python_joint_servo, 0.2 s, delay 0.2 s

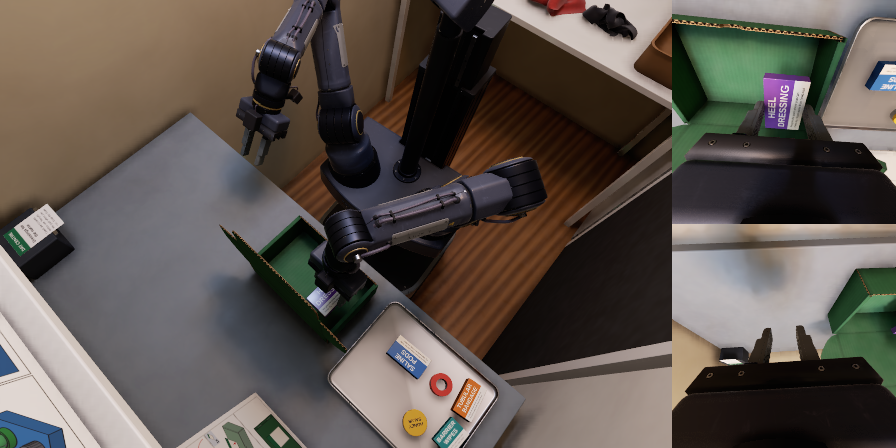R joints -27 -23 0 111 -33 68 26, 353 -235 153, 58 1 -81, 0 100 1, 34. L joints -19 20 13 80 -27 81 28, 480 101 106, 21 -1 -98, 9 100 1, 55. Torso joints 255. Base. Camera 651 249 947, -32 -26 -91, -62 78 0
right.servo_j([-0.471, -0.399, -0.008, 1.937, -0.576, 1.188, 0.461])
right.gripper.move(0.034)
left.servo_j([-0.328, 0.354, 0.229, 1.388, -0.479, 1.412, 0.488])
left.gripper.move(0.055)
torso.move(0.255)
base.move(0.000, 0.000, 0.000)

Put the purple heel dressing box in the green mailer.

left.servo_j([-0.312, 0.355, 0.223, 1.438, -0.480, 1.359, 0.491])
left.gripper.move(0.046)
base.move(0.000, 0.000, -0.001)
